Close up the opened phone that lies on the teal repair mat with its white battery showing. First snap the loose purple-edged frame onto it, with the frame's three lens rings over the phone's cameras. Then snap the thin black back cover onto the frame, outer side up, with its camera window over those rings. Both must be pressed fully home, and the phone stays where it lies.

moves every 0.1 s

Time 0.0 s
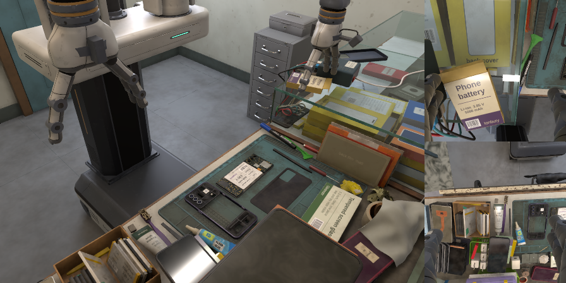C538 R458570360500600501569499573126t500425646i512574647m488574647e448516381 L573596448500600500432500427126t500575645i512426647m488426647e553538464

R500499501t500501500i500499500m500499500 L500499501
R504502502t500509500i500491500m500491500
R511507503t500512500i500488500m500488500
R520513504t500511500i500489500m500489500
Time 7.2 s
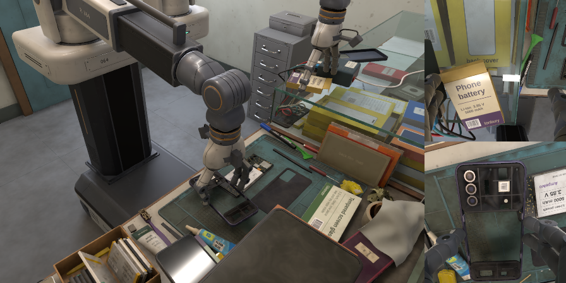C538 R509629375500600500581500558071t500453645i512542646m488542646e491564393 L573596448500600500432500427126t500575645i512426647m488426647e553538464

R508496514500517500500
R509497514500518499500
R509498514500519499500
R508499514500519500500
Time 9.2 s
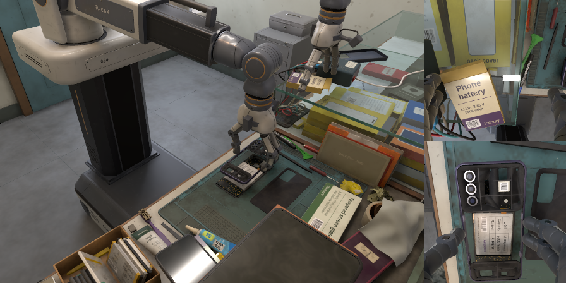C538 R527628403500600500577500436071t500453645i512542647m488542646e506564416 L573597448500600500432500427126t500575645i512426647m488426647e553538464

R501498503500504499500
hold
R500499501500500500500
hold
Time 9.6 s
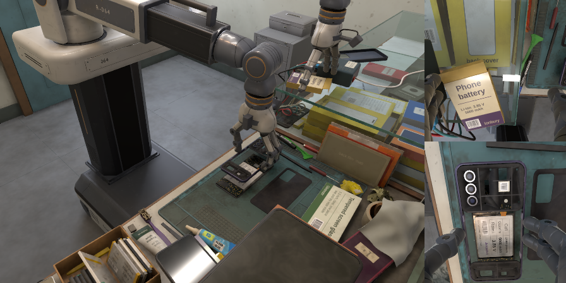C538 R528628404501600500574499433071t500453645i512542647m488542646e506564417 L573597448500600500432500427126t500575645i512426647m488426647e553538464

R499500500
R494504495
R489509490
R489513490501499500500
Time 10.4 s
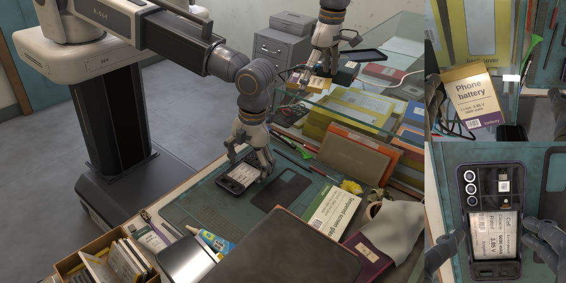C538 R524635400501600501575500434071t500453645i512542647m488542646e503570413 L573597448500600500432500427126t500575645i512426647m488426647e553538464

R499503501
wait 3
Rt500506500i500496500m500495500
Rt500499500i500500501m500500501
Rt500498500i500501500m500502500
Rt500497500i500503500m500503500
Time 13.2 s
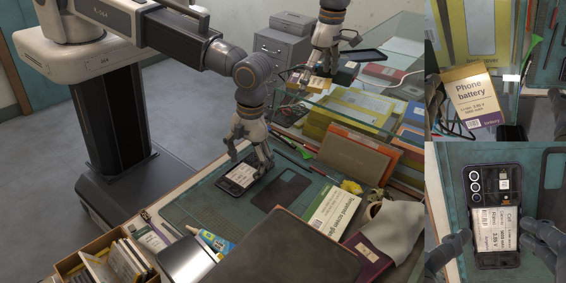C538 R523632400501600498574498432060t500461645i512539647m488539646e502567415 L573597448500600500432500427126t500575645i512426647m488426647e553538464

Rt500511499i500491499m500491499
R500501500t500525495i500482497m500482497
R499504500t500499500i500501500m500501500
R499506501
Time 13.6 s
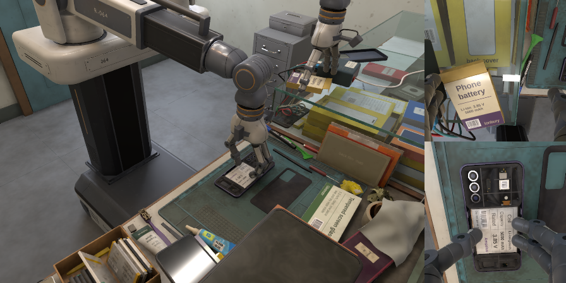C538 R523634400501600498574498432042t500472644i512531646m488530646e502568415 L573597448500600500432500427126t500575645i512426647m488426647e553538464

R499507501
R500506501t500494501
R500506500i500501500
R499507500
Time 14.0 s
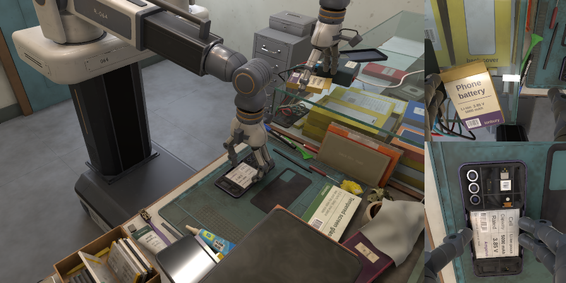C538 R523636400501600498574498432055t500464645i512536646m488536646e502570415 L573596448500600500432500427126t500575645i512426647m488426647e553538464

R499509500t500498501i500502501
R499511500t500497501m500502501
R500514500t500496502i500503501
R500515500t500495502
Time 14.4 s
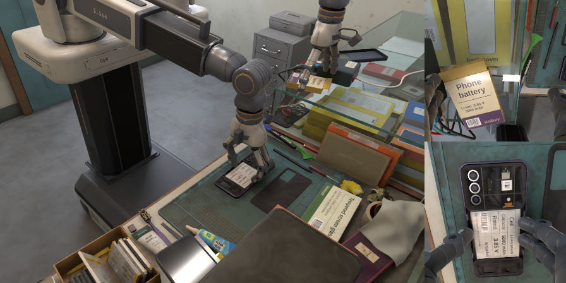C538 R523636400501600499574498432054t500464644i512536646m488536646e502570414 L573596448500600500432500427126t500575645i512426647m488426647e553538464

Rm500503501
R500512500t500494502i500504501
R501500499500500500500t500495502i500503501m500502501
hold
Rt500495502 L500499500
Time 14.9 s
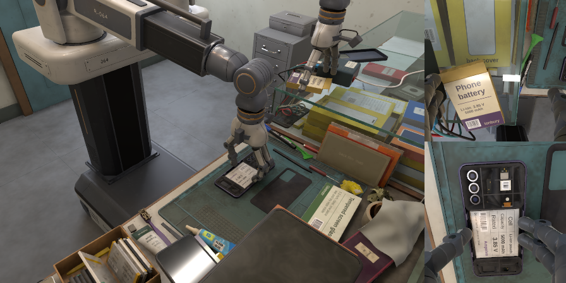C538 R524635400501600499574499432056t500462646i512535647m488535647e502570414 L573597448500600500432500427126t500575645i512426647m488426647e554538464

hold
Rt500498501
Rm500503501
R499500500
Rt500498500i500504501
R499499500m500503500
R499493500
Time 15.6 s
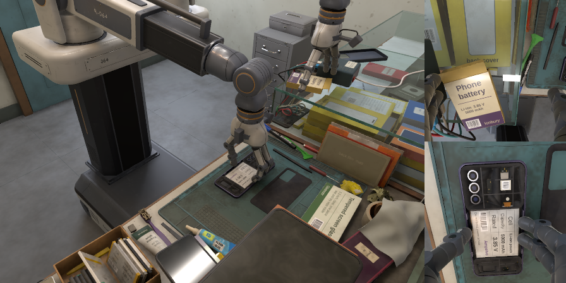C538 R523635400501600499574499432057t500462646i512536647m488536647e502569414 L573597448500600500432500427126t500575645i512426647m488426647e553538464

R499484500t500499500i500503500
R499477501t500501499i500500499m500500499
R499475501499500499500t500502499i500498499m500498499
R499482500
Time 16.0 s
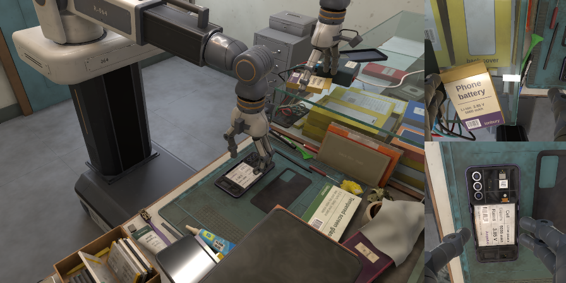C538 R523628400502600498574498432058t500462646i512538647m488537646e501563415 L573597448500600500432500427126t500575645i512426647m488426647e553538464

R499491500t500501500m500499500
Ri500499500
hold
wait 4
R499500501
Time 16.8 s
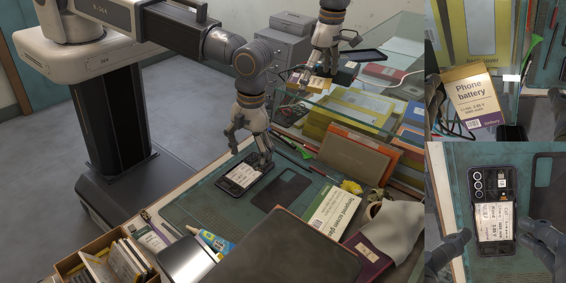C538 R523626400502600498574497432057t500463646i512536647m488536646e501561415 L573597448500600500432500427126t500575645i512426647m488426647e554538464

hold
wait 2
Rt500498501i500502501m500502501
Rt500488503i500512503m500512503
Rt500477503i500523503m500522503
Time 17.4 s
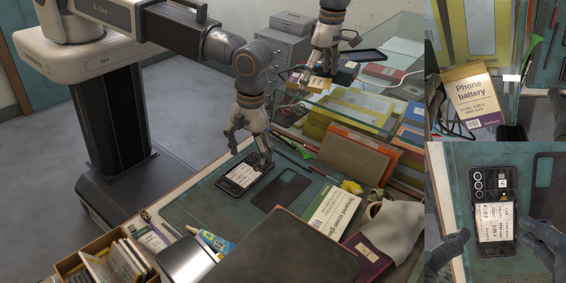C538 R523626400502600498574497432064t500459647i512540648m488540648e501562415 L573597448500600500432500427126t500575645i512426647m488426647e554538464

Rt500468499i500532499m500532499
Rt500477498i500526497m500525498
Rt500484497m500516497
Rt500493498
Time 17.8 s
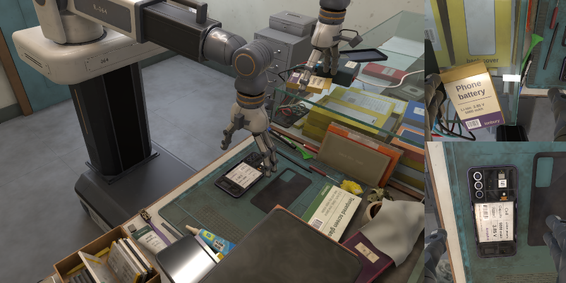C538 R523626400502600498574497432126t500428647i512572647m488571648e501562415 L573597448500600500432500427126t500575645i512426647m488426647e554538464

hold
Rt500500499i500500499m500500499
R502499499t500509500i500491500m500491500
R506499496t500512500i500488500m500488500
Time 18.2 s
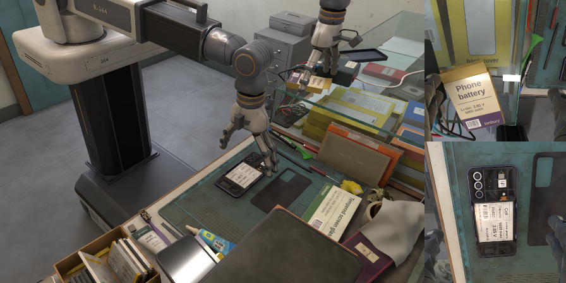C538 R523626400502600498574497432126t500428646i512571647m488570647e501562415 L573597448500600500432500427126t500575645i512426647m488426647e554538464

R509500495501500500500t500511500i500489500m500489500
R510500494t500508499i500489499m500489499
R510500494t500506500i500489500m500489500
R510500494500501500500t500506500i500489500m500489500
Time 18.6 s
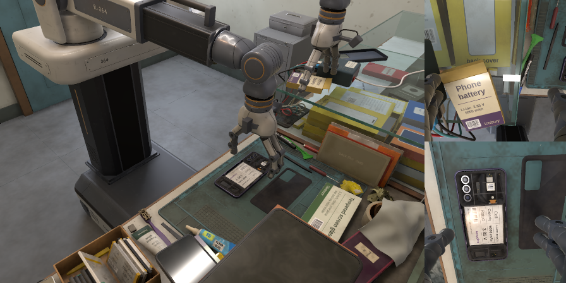C538 R528626397502600499574498432097t500441646i512555647m488555647e506562412 L573597448500600500432500427126t500575645i512426647m488426647e553538464

R510500494t500506500i500488499m500488499
R510500494t500507500i500489496m500489496
R510500495500500500500t500508500i500495499m500495499
R509500495t500509499i500497497m500497497
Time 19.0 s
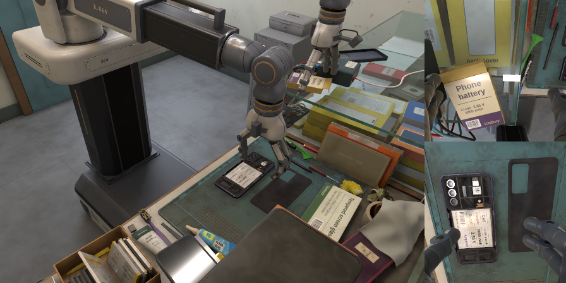C538 R532627395501600499573499432076t500449646i512542644m488542644e510563409 L573597448500600500432500427126t500575645i512426647m488426647e553538464

R509501494t500509496
R510501494500500500500t500502500i500495498m500495498
R510500494t500516499i500486497m500487497
R510499494t500502498i500501500m500501500
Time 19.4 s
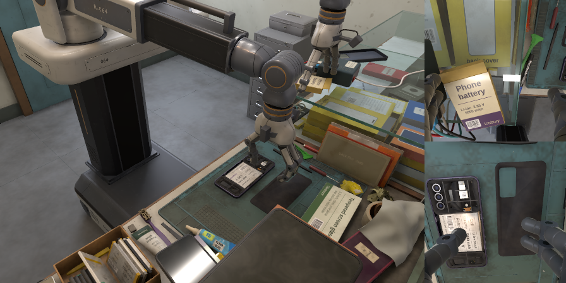C538 R537628392501600499573499432061t500458645i512537642m488537642e515564406 L573597448500600500432500427126t500575645i512426647m488426647e553538464

R509500494500501500500
R509500494i500507501
R510500494
R510500494501500500500
